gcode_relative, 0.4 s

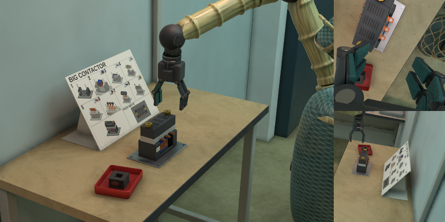R 611 144 231, 1 0 -100, -100 -9 -1, 80. Camera -101 1670 937, 39 -83 -40, -90 -43 1

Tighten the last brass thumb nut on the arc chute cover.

G91 G1 X-35.0 Y-8.3 Z23.2 A-0.2 B0.0 C20.9 S112.0
